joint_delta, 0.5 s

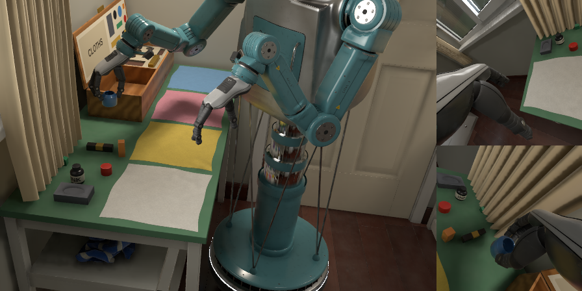R joints 15 34 -8 116 17 -84 34, 482 -330 874, 1 1 -100, 97 -26 0, 38, tips 15 20 124, 22 72 125, 4 73 125. L joints 21 -3 -23 131 -12 -110 16, 431 116 949, 0 0 -100, -100 0 0, 96, tips 15 12 123, 21 -106 124, 4 -106 125. Torso joints 318. Base. Camera 1072 846 1493, -57 -64 -52, -77 63 7

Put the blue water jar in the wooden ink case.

R337548638607503473579485t501518496i499489498m500493498 L500500500500500501500500 B500500500
